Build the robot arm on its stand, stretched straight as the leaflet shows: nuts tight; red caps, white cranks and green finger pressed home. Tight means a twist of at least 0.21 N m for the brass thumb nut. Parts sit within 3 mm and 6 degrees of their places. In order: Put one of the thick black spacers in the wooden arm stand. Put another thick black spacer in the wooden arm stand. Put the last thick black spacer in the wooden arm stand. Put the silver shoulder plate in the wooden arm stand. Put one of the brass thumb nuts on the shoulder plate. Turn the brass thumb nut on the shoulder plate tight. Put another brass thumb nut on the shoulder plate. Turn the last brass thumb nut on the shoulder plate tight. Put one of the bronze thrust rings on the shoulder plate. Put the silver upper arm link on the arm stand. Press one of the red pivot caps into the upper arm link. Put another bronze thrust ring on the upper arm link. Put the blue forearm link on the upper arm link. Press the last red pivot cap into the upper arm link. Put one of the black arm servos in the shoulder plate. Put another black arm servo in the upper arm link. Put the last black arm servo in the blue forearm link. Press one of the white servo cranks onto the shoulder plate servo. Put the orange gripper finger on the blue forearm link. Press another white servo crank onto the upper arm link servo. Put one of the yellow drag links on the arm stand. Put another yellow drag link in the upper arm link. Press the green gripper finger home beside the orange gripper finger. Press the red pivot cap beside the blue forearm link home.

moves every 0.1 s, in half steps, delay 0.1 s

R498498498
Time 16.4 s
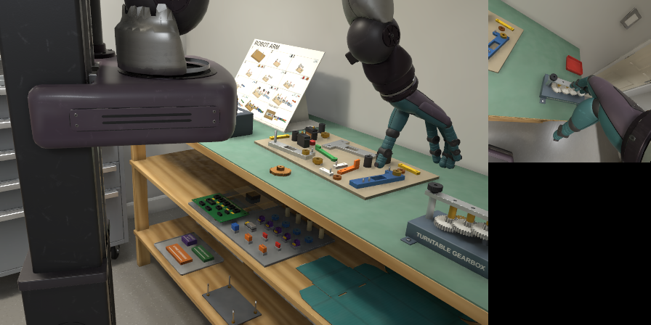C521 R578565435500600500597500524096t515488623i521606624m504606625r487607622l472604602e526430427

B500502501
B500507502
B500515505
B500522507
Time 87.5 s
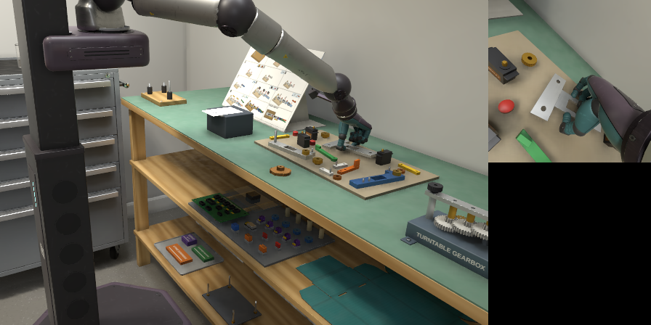C521 R587609574500600500576500565021t517521607i517571608m506544565r491541557l479540552e498512525

R498366500
R496356500m500501499r500502499l500501499
R489352495
R477356489
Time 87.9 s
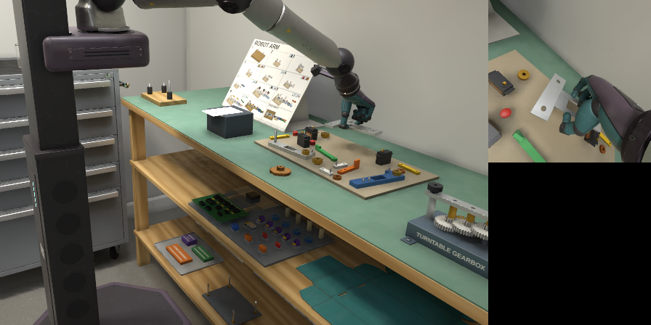C521 R587590574500600500576500565022t517521607i517571608m506545563r490542556l478541551e497497521

R448380472
R417410461500502502500
R391446483
R375474517500504502500
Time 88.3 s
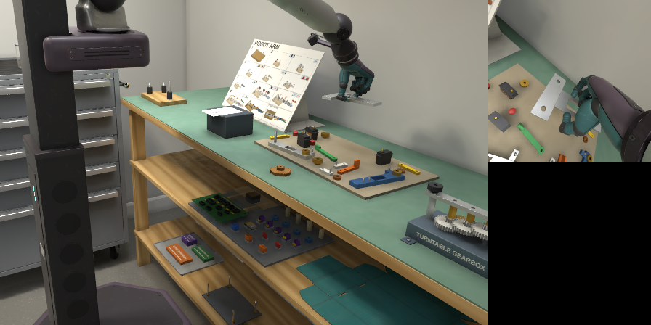C521 R581570571500600500576500565022t517521607i517571608m506545563r490543556l478542550e491478515

R372492555
R374498577
R380498591500502500500
R385498598
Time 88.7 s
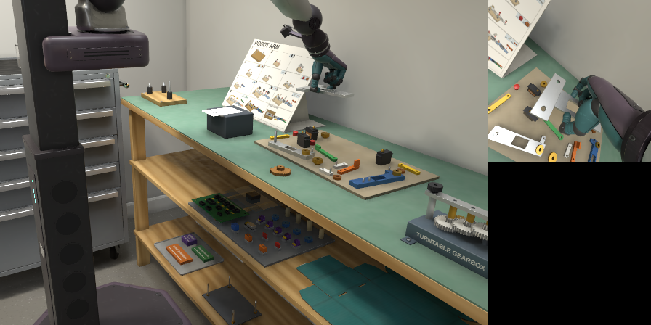C521 R561567577500600500577500564022t517521607i517571608m506545563r490543556l478542550e484461517

R387498602500502500500
R389498604
R394496605500502502500
R396496605
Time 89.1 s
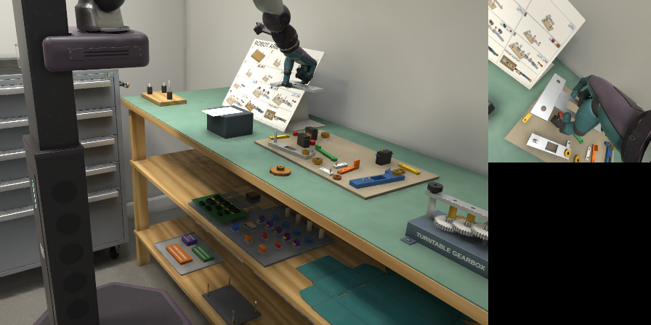C521 R543567593500600500578500563022t517521607i517571608m506545563r490543556l478542550e482446538

R398496605500502500500
R396496605500502500500
R396496607
R396496607500502500500
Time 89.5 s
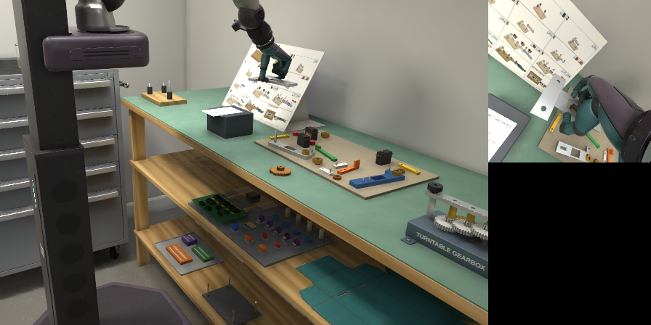C521 R526567611499600501578500562022t517521607i517571608m506545563r490543556l478542550e474438564

R398496607
R398496607500502500500
R396496607
R396498607500502500500
